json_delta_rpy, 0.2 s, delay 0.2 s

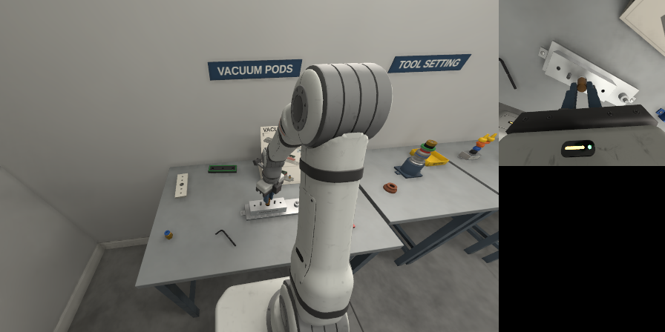R 454 -9 91, 0 1 -100, 55 -83 -1, 18. Base. Camera 6 138 691, 74 -11 -67, -15 -99 0

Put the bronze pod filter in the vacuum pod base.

{"arm": {"position": {"x": 0.3, "y": 0.5, "z": -5.4}, "grip": 0.00}}
